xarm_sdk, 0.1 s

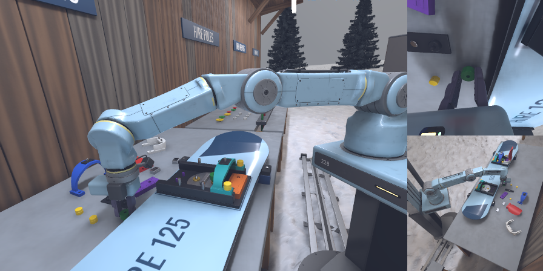R 788 -19 23, 1 0 -100, -92 40 -1, 24. Base. Camera 715 425 325, -25 -92 -30, -96 28 -7
arm.set_servo_cartesian([788.4, -19.5, 22.6, -179.4, 0.5, -113.4])
arm.set_gripper_position(287)
base.move(0.0, 0.0, 0.0)

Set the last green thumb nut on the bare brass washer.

arm.set_servo_cartesian([785.9, -19.7, 45.0, -179.5, 0.3, -112.9])
arm.set_gripper_position(173)
base.move(0.1, 0.1, 0.0)
